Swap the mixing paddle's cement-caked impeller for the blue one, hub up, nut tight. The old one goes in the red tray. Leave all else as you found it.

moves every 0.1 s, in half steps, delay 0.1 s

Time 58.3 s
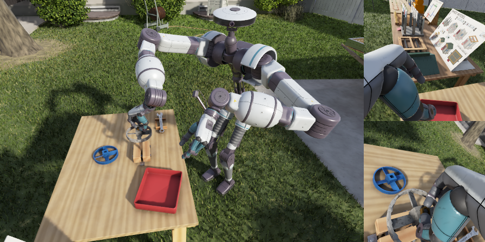C536 R444677481500600500411500546005t524539633i526576636m509554592e453588576 L504650415436576492487500599034t521480653i522405654m508446593e648632437

R497500500500400500500t501506497i502491496m500499496e466470582
R497498500500388500500t501509496i502489495
R497498500498386499500m500500496e458490606
R496500499498386499500t501510496i501490495m500500496e457506611
R497498497497388500500i502490496m500500496e463510603
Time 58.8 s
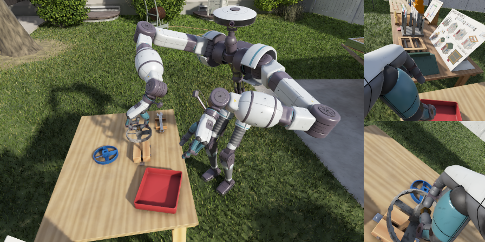C536 R443677481499600502414500449003t524540633i527573635m509554586e444584599 L504650415436576492487500599034t521480653i522405654m508446593e648631437

R498500499497398500500m500500496
R498500499497412497500m500500496e482506564
R497500497497422497500e489502546
R498500499498430499500m500500497
R497500497498438499500
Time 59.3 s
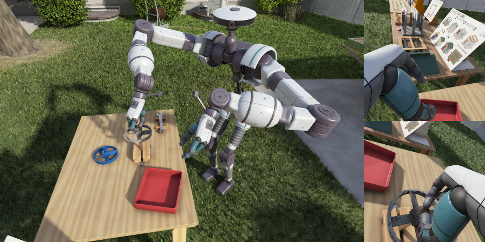C536 R443677481499600501464500407003t524540633i527573636m509554582e439585613 L504649415436576492487500599034t521480653i522405654m508446593e648631438

R497502497500442497500t502511496i501489495m500501498
R497502497500444497500e489534509
R497502497500444497500
R497502497498442499500i502489494m500501499
R497502497500440497500
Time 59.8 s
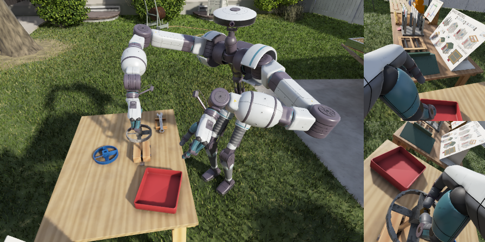C536 R444677480499600500513500401004t524540633i527573636m509555580e436596616 L505650415436576492487500599034t521480653i522405654m508446593e648632437

R497504497501436498500e493574481
R497504497501428498500
R500504497501420498500e506566447
R500504497503412497500
R500504497503400497500e527544399
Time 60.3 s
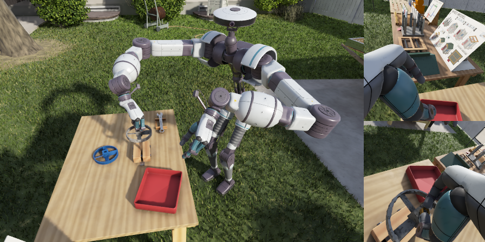C536 R444677480499600500570501428004t525540634i527573636m509555579e437613606 L505650415436576492487500599034t521480653i522405654m508446593e648632437

R503504497501392498500
R503506497503388500500e552516367
R503506497504386501500
R504506498504386501500e570496365
R504504498506408500500
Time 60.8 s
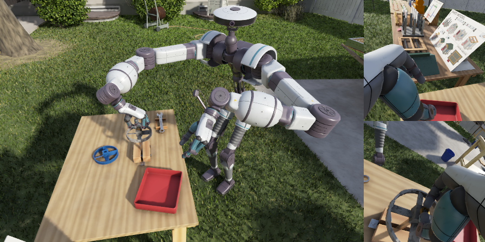C536 R445677480500600498597501524004t525540633i527573636m509555579e448617577 L505650415436576492487500599034t521480653i522405654m508446593e648631437

R501504498506450500500
hold
hold
hold
Rt500508496i501491496
